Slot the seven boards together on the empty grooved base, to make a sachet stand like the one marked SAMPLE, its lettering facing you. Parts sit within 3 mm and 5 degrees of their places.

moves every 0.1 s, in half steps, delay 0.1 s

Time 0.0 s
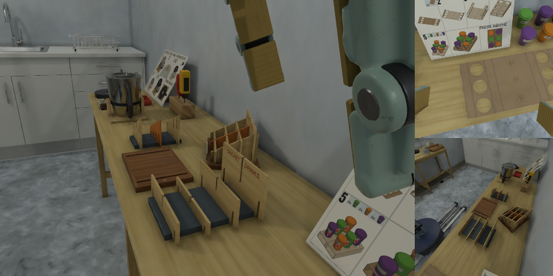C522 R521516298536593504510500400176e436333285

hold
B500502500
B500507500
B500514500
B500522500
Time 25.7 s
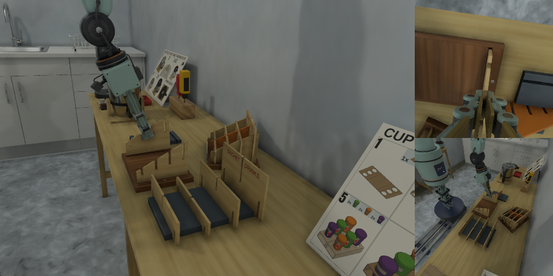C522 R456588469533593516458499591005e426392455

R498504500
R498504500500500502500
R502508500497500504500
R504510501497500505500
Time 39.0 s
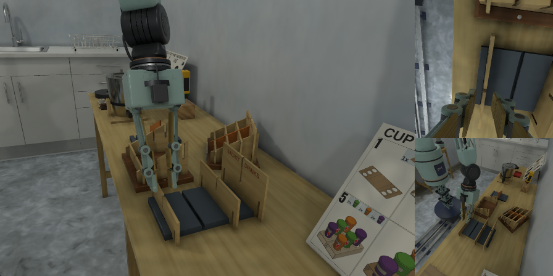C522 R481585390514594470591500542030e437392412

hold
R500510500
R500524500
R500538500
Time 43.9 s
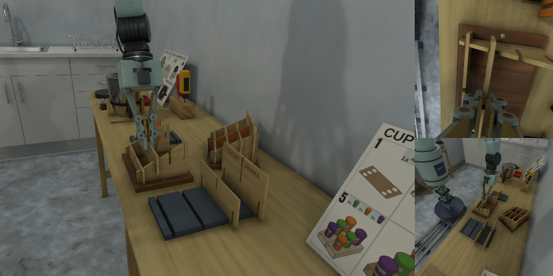C522 R461589448514594470591500542005e424394462

R500526500
R500516500
R500508500
hold
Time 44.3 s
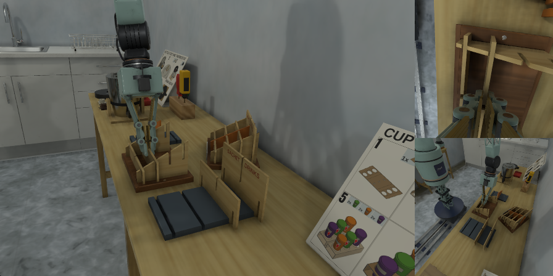C522 R461593448515594470591499542005e426398463

hold
R500500500
R500500500500500498500
hold
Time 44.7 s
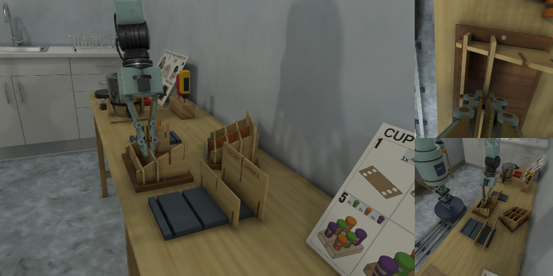C522 R461593449515594470591499542005e426398463

hold
R500502500500500502514
R500500500500500500510
R500500500500500500500
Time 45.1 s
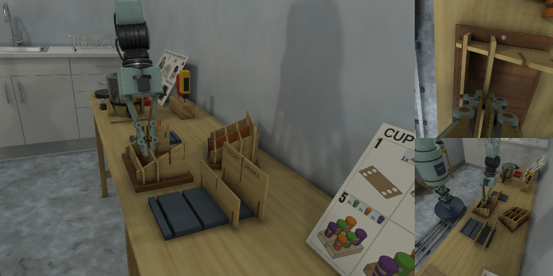C522 R461593449515594470591499542007e426398463

R500500500
R500492500500500500510
R500468500
R505440497
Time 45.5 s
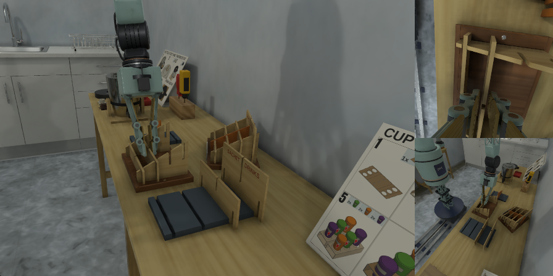C522 R461593449515594470591499542016e426398463

R515412487500500502500
R535408470
R562422447
R586450428498502502500
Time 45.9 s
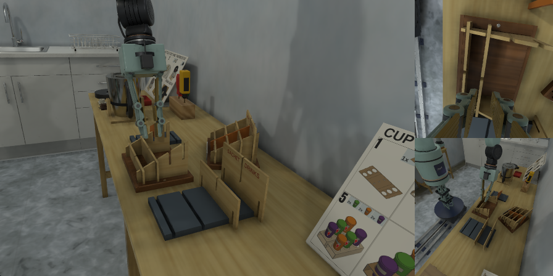C522 R466574445515594470590499543030e420384456

R599476414
R604492411
R606498411496500497500
R606502411
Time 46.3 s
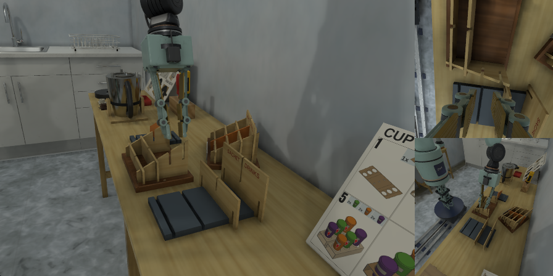C522 R486569427513594469591501542030e425383440

R605500413
R599510416
R583530431
R559546451495498493500
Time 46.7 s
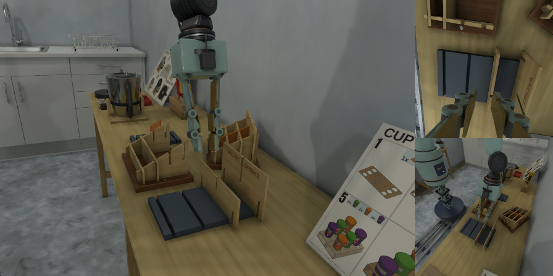C522 R505570412513594469591501541030e434390426

R532550474495498493500
R512538490
R504518499
hold
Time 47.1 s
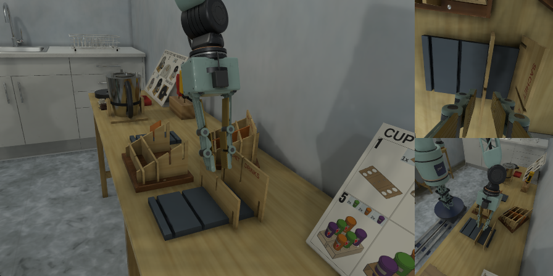C522 R513579405514594468591501542030e440399422

hold
R500502500
hold
hold
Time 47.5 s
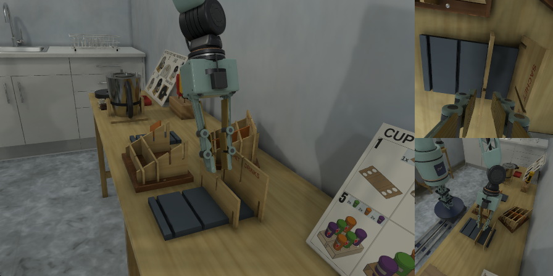C522 R513580405516593467591500542030e440400422

hold
R500502500
hold
hold
hold
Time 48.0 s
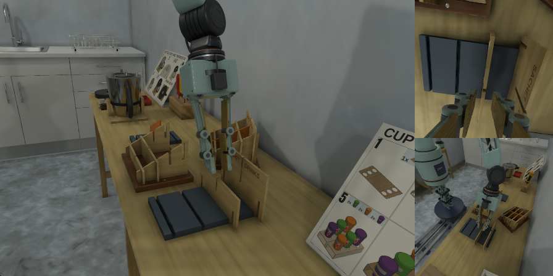C522 R513580405516593467591500542030e440400422

R500514500
R500530500
R500544500
R500546502500500500500
R500538502
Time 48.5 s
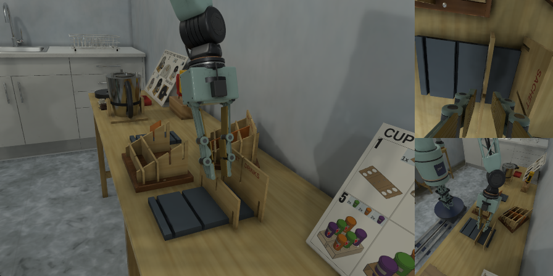C522 R513585405515593467591500542030e442404423

R502528500
R500512500
hold
R500500500
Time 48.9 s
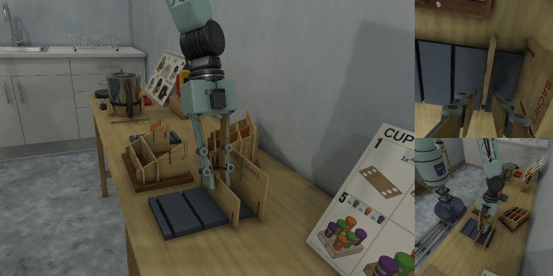C522 R513591405515593467591500542030e445409423

R500498500500500500470
hold
hold
hold
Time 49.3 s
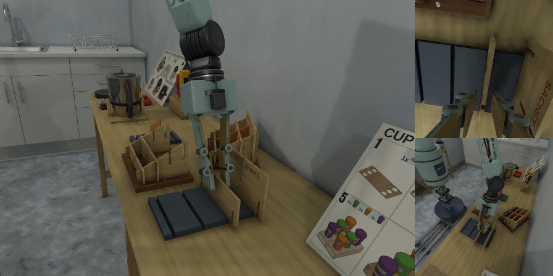C522 R513592405515593467591500542024e445409423

hold
hold
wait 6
R500474498
R500444500
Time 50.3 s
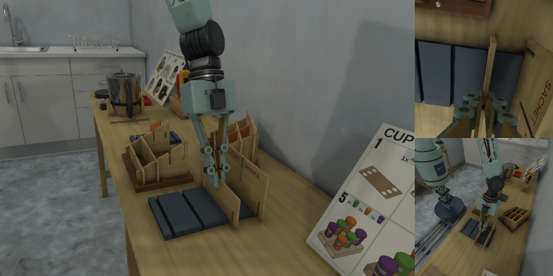C522 R513591405515593467591500542005e445409423

R500410500
R500392500
R498378502
R490374510
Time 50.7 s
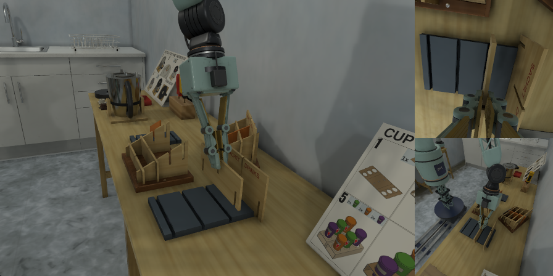C522 R513575405516593467591499542005e438396422

R463404542
R434442572
R417476596
R412494603
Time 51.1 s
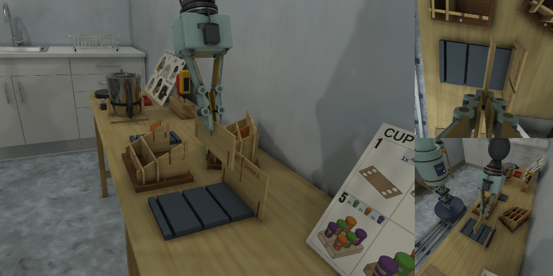C522 R506555413517593468591498542005e427379426

R408502602
R408502602
R408502602
R410508600
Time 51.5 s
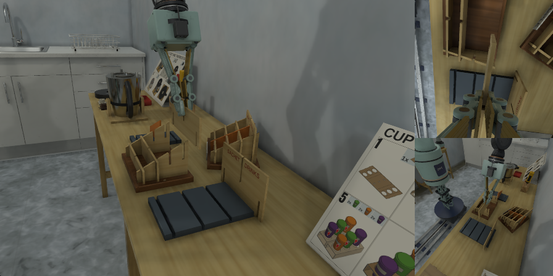C522 R490554431517593466591498542005e418374442

R426530583
R443548562
R469556534
R485548513504500503500
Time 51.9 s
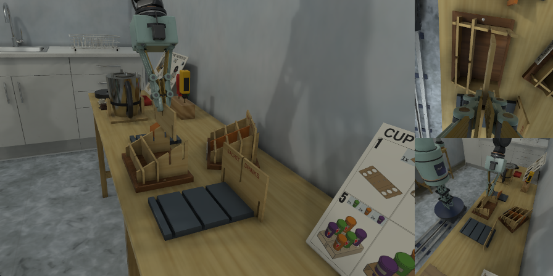C522 R472559451517593466591499542005e412375456

R496528501
hold
hold
hold
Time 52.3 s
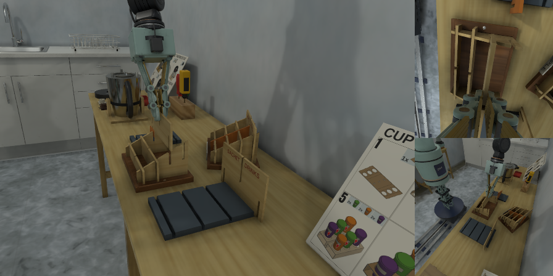C522 R470566453515593467591500542005e415379458

R500510500
R502520500
R502526500
R500524502
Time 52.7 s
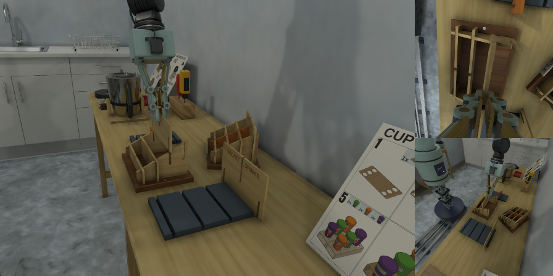C522 R470568453515593468591500542005e416380459

R500530502500500498500
R500538500
R500540500
R500536500
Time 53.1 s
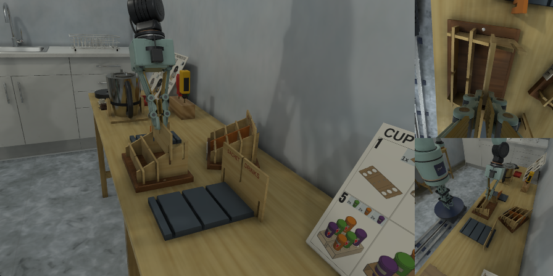C522 R470574453515593467591500542005e419386461

R500538500
R500540500
R500538500
R500532500
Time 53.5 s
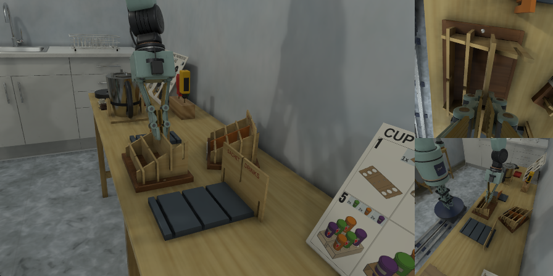C522 R470583453515593467591500542005e423392463

R500526500
R500520500
hold
hold
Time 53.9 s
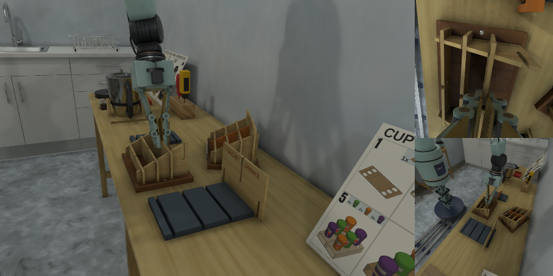C522 R470588453516593467591499542005e425397464

R500500500
hold
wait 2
R500500500500500500514
R500500500500500500510
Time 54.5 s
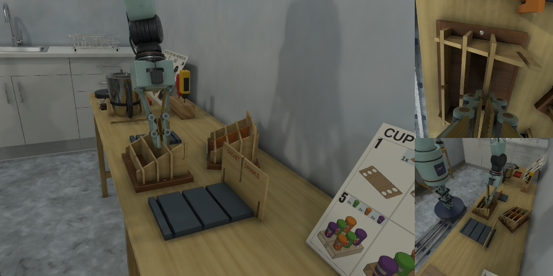C522 R470588453516593467591499542005e425397464

hold
hold
R500498500500500500514
R500480500
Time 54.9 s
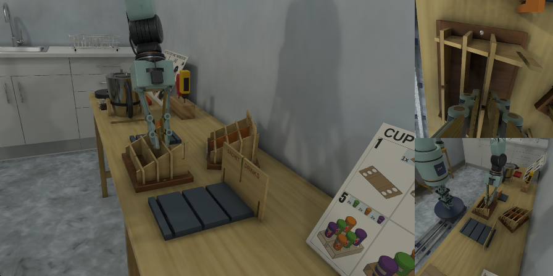C522 R470588453516593467591499542016e425397464

R500454500
R509424494
R524406484
R552414464
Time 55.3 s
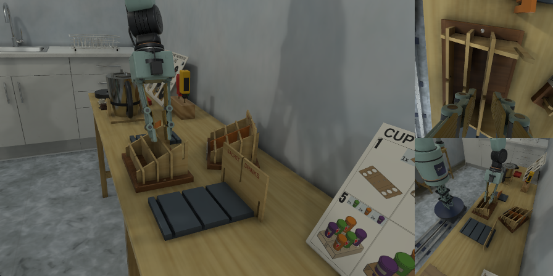C522 R471579453517593468591499542030e421390462

R581432441
R604464427
R610486422498502502500
R612498423
